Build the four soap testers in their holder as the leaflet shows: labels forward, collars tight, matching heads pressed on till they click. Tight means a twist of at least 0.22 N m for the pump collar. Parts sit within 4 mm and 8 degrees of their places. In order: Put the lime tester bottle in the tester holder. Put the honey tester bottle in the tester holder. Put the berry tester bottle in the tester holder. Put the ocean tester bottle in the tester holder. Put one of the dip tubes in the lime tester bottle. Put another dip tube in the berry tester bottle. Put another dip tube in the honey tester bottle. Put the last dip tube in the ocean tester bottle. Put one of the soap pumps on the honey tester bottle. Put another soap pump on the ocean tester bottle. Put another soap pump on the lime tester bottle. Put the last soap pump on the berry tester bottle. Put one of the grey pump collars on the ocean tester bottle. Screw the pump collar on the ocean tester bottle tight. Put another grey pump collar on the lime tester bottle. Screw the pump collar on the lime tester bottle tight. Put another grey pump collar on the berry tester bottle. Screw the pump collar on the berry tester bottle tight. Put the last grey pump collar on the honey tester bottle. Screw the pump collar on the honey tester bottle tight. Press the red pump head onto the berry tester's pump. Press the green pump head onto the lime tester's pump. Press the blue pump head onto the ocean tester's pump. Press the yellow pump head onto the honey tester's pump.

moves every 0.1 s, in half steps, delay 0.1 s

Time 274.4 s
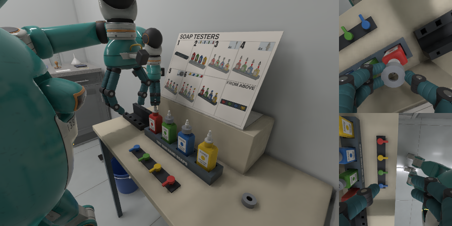C526 R474538339500600500431500428049t500467645i512532647m488532646e500468270 L484562403499600499485501599026t500521645i512477647m488478646e424496448

L500534500
L500530500
L500522500
L500512500
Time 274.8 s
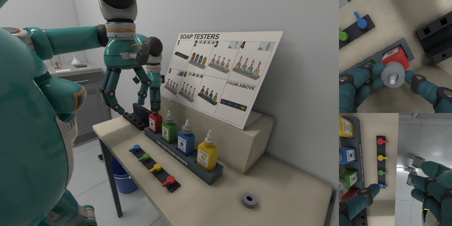C526 R474538339500600500431500428049t500467645i512532647m488532646e500468270 L483569403499600499485501599026t500521645i512477647m488478646e425500448

hold
hold
hold
L500506500
L500512500502508501500
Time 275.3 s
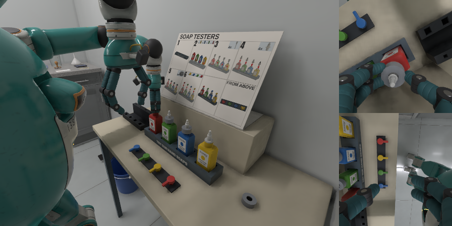C526 R474538339500600500431500428049t500467645i512532647m488532646e500468270 L484570403499600499485501599026t500521645i512477647m488478646e425501448

L500510500502548501500
L503502500500592500500
L501502498500614500500
L500504500500618500500e503500500
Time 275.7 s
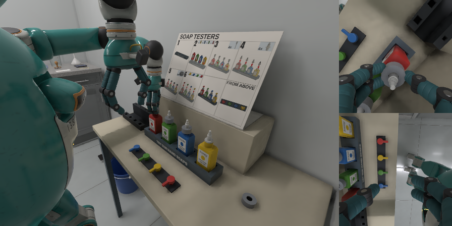C526 R474538339500600500431500428049t500467645i512532647m488532646e500468270 L484571403498600500531501595026t500521645i512477646m488478646e426502447

L500502500500618500500
L500502500500618500500t500477491i500522492
L500504500501618498500
L498504499501618498500
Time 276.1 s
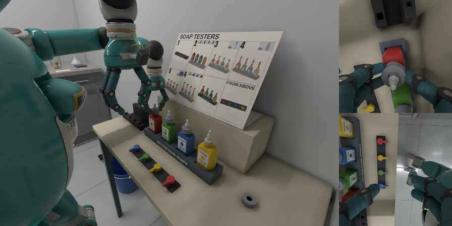C526 R474538339500600500431500428049t500467645i512532647m488532646e500469270 L484572403498600501594501535026t500521645i512477646m488478646e426503447

L498502499500618500500
L500502500500618500500
L499504502500618500500
L499504502500618500500e496498502
